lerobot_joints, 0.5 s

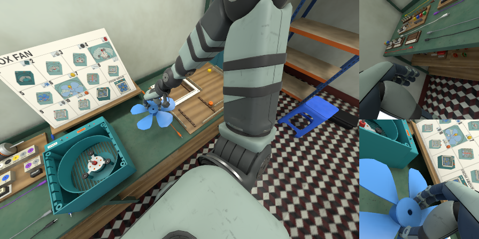R joints 155 17 -8 126 -17 -2 -44, 453 -201 180, -3 4 -100, 84 54 0, 38, tips 12 12 104, 20 64 105, 5 60 105, -8 36 47. L joints 153 33 -103 127 -58 8 -34, 141 589 169, 0 0 -100, -63 -78 0, 81, tips 13 10 103, 18 -89 104, 3 -89 105, -11 -90 102. Torso joints 719. Base. Head -43 57. Camera 104 -46 639, 40 -37 -84, -68 -74 0
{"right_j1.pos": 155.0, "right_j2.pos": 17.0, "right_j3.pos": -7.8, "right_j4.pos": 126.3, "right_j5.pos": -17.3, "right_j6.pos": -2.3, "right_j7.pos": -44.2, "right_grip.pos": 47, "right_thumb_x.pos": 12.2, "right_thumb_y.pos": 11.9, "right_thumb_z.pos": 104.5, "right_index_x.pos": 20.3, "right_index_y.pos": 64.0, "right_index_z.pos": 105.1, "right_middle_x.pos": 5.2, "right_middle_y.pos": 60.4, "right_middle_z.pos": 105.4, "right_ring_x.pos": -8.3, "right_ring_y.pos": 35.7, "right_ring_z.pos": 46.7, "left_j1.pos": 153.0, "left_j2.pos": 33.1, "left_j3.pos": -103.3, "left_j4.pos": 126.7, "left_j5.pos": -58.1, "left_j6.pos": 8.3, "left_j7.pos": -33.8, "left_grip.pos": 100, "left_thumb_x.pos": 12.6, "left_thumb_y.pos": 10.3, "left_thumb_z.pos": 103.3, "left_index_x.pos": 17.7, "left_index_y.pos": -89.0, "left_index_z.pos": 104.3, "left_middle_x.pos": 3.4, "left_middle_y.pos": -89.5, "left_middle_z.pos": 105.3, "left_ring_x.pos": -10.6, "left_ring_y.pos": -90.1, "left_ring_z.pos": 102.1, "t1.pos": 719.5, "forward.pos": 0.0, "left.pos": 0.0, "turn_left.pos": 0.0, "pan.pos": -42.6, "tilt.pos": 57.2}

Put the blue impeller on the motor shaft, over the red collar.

{"right_j1.pos": 150.2, "right_j2.pos": 7.9, "right_j3.pos": 10.0, "right_j4.pos": 119.8, "right_j5.pos": -16.6, "right_j6.pos": -6.2, "right_j7.pos": -38.6, "right_grip.pos": 28, "right_thumb_x.pos": 15.6, "right_thumb_y.pos": 46.6, "right_thumb_z.pos": 93.3, "right_index_x.pos": 18.5, "right_index_y.pos": 44.7, "right_index_z.pos": 100.1, "right_middle_x.pos": 4.4, "right_middle_y.pos": 42.9, "right_middle_z.pos": 98.5, "right_ring_x.pos": -8.2, "right_ring_y.pos": 35.7, "right_ring_z.pos": 46.6, "left_j1.pos": 153.1, "left_j2.pos": 32.9, "left_j3.pos": -103.5, "left_j4.pos": 126.7, "left_j5.pos": -58.1, "left_j6.pos": 8.1, "left_j7.pos": -33.8, "left_grip.pos": 100, "left_thumb_x.pos": 12.6, "left_thumb_y.pos": 10.3, "left_thumb_z.pos": 103.3, "left_index_x.pos": 17.8, "left_index_y.pos": -89.0, "left_index_z.pos": 104.3, "left_middle_x.pos": 3.4, "left_middle_y.pos": -89.5, "left_middle_z.pos": 105.3, "left_ring_x.pos": -10.6, "left_ring_y.pos": -90.1, "left_ring_z.pos": 102.1, "t1.pos": 718.6, "forward.pos": 0.0, "left.pos": 0.0, "turn_left.pos": 0.0, "pan.pos": -42.5, "tilt.pos": 57.2}
